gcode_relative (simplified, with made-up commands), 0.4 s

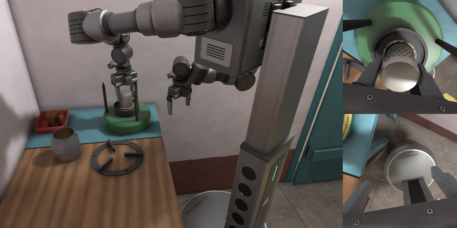R 311 44 96, 0 0 -100, 0 -100 0, 110. L 496 211 142, -1 0 -100, -12 -99 0, 61. Base. Camera -421 845 756, 59 -60 -54, -71 -71 2

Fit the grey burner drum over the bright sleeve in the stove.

T2 G91 G1 X0.1 Y0.0 Z3.4 A0.0 B0.0 C0.0 S85.3
